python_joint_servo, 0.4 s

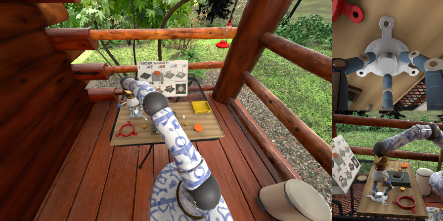R joints -24 53 2 56 -2 71 32, 613 258 769, 1 0 -100, 99 -10 1, 48, tips 0 -32 146, 28 16 146, -27 16 146. Torso joints 353. Camera 19 137 1378, 67 -12 -73, -18 -98 0
arm.servo_j([-0.423, 0.921, 0.037, 0.972, -0.040, 1.242, 0.561])
arm.gripper.move(0.048)
arm.move_thumb(0.000, -0.032, 0.146)
arm.move_index(0.028, 0.016, 0.146)
arm.move_middle(-0.027, 0.016, 0.146)
torso.move(0.353)

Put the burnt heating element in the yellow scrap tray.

arm.servo_j([-0.381, 0.739, 0.037, 1.138, -0.035, 1.257, 0.522])
arm.gripper.move(0.073)
arm.move_thumb(0.000, -0.045, 0.146)
arm.move_index(0.039, 0.022, 0.146)
arm.move_middle(-0.038, 0.022, 0.146)
